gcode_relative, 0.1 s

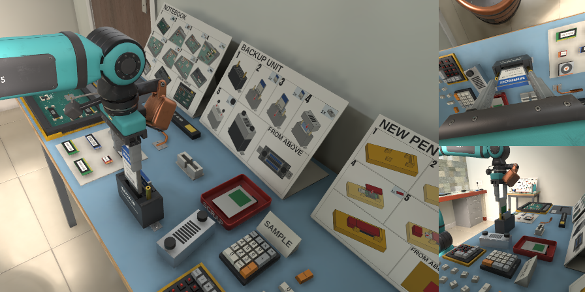R 565 -148 180, 0 0 -100, 36 93 0, 69. Camera 186 -557 651, 70 35 -63, 50 -86 8

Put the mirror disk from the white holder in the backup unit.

G91 G1 X0.0 Y0.0 Z-8.6 A0.0 B0.0 C0.0 S59.4
